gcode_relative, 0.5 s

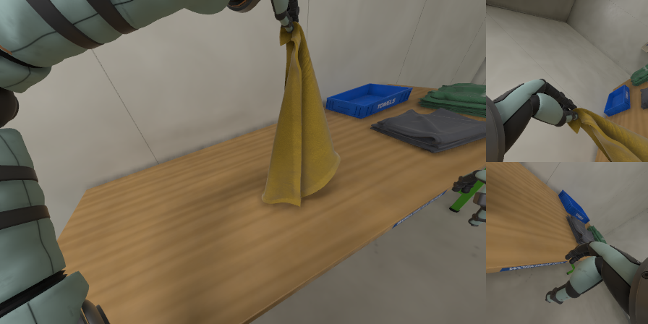R 640 -169 111, 14 1 -99, 99 10 14, 68, tips 13 -1 105, 17 80 105, 4 80 105. L 584 189 472, 71 0 -70, -70 1 -71, 0, tips 13 -30 105, 19 -42 105, 4 -41 106. Base. Head 35 22. Camera 222 53 451, 62 53 -58, 55 -82 -16

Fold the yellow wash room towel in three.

T1 G91 G1 X0.0 Y0.0 Z0.0 A0.0 B0.0 C0.0 S68.1
